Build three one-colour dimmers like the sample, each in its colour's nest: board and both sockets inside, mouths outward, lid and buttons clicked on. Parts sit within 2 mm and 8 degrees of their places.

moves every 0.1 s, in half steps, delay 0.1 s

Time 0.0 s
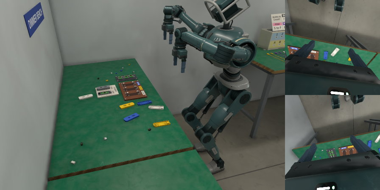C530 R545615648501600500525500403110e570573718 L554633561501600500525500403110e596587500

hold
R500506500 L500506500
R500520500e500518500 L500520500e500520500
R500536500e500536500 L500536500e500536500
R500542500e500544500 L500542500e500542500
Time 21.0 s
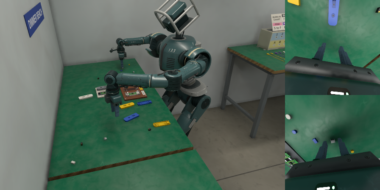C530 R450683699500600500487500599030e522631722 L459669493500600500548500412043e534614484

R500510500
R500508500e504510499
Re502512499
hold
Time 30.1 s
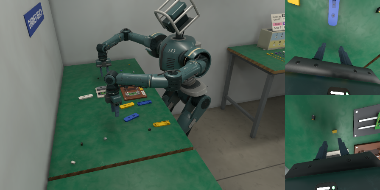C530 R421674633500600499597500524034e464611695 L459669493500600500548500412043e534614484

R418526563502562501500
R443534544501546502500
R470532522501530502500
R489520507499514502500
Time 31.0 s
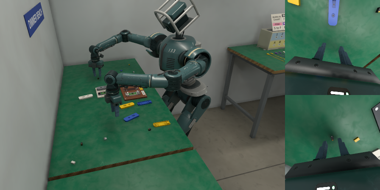C530 R406681645500600500598500479034e463613694 L459669493500600500548500412043e534614484

R499522496
R501524496501502498500
R501518498
R500514500
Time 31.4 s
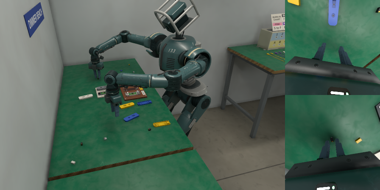C530 R406685645501600500598499478019e462614693 L459669493500600500548500412043e534614484

R500508500
R500504500
hold
hold
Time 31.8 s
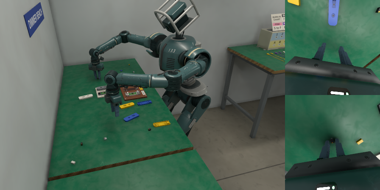C530 R406687645501600500598499478019e462615692 L459669493500600500548500412043e534614484

R500500500500500500481
hold
hold
hold
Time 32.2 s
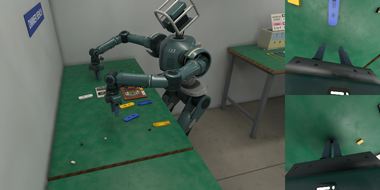C530 R406687645501600500598499478008e462615692 L459669493500600500548500412043e534614484

hold
hold
R501480498500498500500
R507460492500494500500
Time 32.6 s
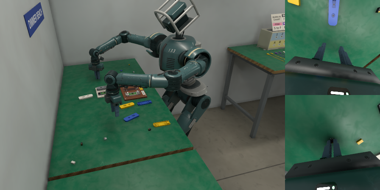C530 R406686645501600500598499478008e462615692 L459669493500600500548500412043e534614484

R528442469499476502500e507480506
R552438445500456500500e505476504
R573456424502440501500
R583480412501428498500
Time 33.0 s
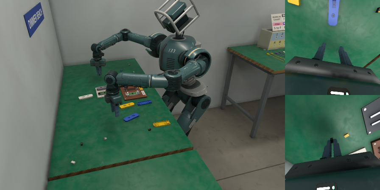C530 R414674636500600500600500502008e463611693 L459669493500600500548500412043e534614484

R584494408501424498500
R586500407500422500500
R586502407500422500500e473484452
R586500407501422498500e470478441
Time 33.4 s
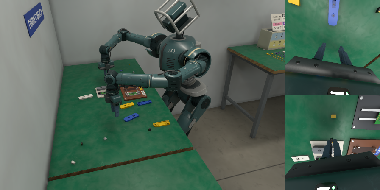C530 R433673616499600501582500557008e459609688 L459669493500600500548500412043e534614484

R586500407501424498500
R586500407498424499500
R586500407498422499500
R586502407501422498500
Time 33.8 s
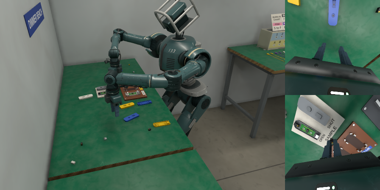C530 R452673595499600500536500593008e452606672 L459669493500600500548500412043e534614484

R583510410501426498500e482492394
R577518419498432499500
R555526441498446499500
R528528469500466500500
